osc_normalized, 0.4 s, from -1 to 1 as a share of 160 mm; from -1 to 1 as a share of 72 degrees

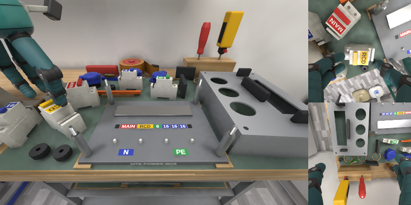R 497 -185 279, 0 0 -100, 0 100 0, 126, tips 0 -75 146, 12 74 147, -12 74 147. L 370 191 107, 0 0 -100, -45 -89 0, 56, tips 0 37 146, 12 -35 147, -12 -35 147. Base. Head 0 37. Camera 195 0 217, 80 0 -60, 0 -100 0

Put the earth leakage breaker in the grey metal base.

[0.000, 0.000, 0.000, 0.000, 0.000, 0.000, -1.00, 0.000, 0.000, 0.000, 0.000, 0.000, 0.000, 0.000, 0.000, 0.000, 0.002, 0.001, -0.016, 0.002, 0.001, -0.005, 0.11, 0.000, 0.000, 0.000, 0.000, 0.000, 0.000, 0.000, 0.000, 0.000, 0.000, 0.000, 0.000, 0.000, 0.000]
